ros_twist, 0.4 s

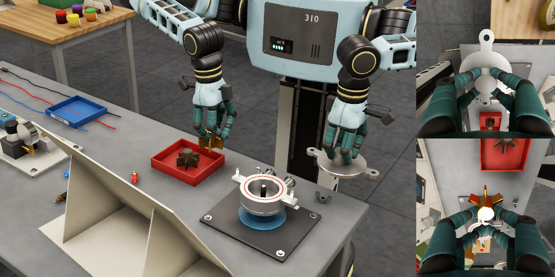R 455 -54 175, 2 16 -99, -99 14 1, 18, tips 18 -16 130, 19 17 131, -19 5 127, -19 -5 127. L 408 222 179, 0 0 -100, 99 -13 0, 13, tips 19 15 129, 19 -15 130, -19 -14 129, -19 14 129. Base. Camera 1302 406 756, -74 -42 -52, -49 87 -1

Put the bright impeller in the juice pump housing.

right_twist: {linear: {x: 0.060, y: 0.243, z: -0.010}, angular: {x: 0.00, y: 0.00, z: 0.00}}
right_gripper: {position: 0.003}
right_thumb: {thumb_x: 0.000, thumb_y: 0.000, thumb_z: 0.000}
right_index: {index_x: 0.000, index_y: 0.000, index_z: 0.000}
right_middle: {middle_x: 0.000, middle_y: 0.000, middle_z: 0.000}
right_ring: {ring_x: 0.000, ring_y: 0.000, ring_z: 0.000}
left_twist: {linear: {x: 0.000, y: 0.001, z: 0.000}, angular: {x: 0.00, y: 0.00, z: 0.00}}
left_gripper: {position: 0.000}
left_thumb: {thumb_x: 0.000, thumb_y: 0.000, thumb_z: 0.000}
left_index: {index_x: 0.000, index_y: 0.000, index_z: 0.000}
left_middle: {middle_x: 0.000, middle_y: 0.000, middle_z: 0.000}
left_ring: {ring_x: 0.000, ring_y: 0.000, ring_z: 0.000}
cmd_vel: {linear: {x: 0.000, y: 0.000}, angular: {z: 0.000}}
